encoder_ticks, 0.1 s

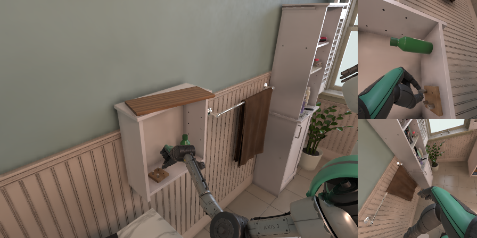R joints 88 142 -41 127 112 -78 105, 245 -481 431, 74 36 -57, 12 -90 -41, 96, tips 15 -12 123, 21 106 124, 4 106 125, -13 107 122, -28 104 102. L joints 48 25 -37 75 29 -51 -33, 691 191 60, 48 37 -80, -65 76 -4, 1, tips 15 -35 124, 16 -58 125, 7 -44 65, -10 -41 57, -22 -41 52. Torso joints 325. Camera 46 685 704, 66 -60 -45, -68 -73 -2
3046,3663,1579,3497,3317,1158,3247,96,15,-12,123,21,106,124,4,106,125,-13,107,122,-28,104,102,2596,2327,1630,2899,2375,1464,1675,1,15,-35,124,16,-58,125,7,-44,65,-10,-41,57,-22,-41,52,325

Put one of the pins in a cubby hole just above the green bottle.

3046,3663,1579,3497,3317,1159,3247,96,15,-12,123,21,106,124,4,106,125,-13,107,122,-28,104,102,2620,2303,1669,2877,2434,1446,1701,0,16,-42,122,17,-51,123,7,-44,66,-10,-41,58,-21,-41,52,325
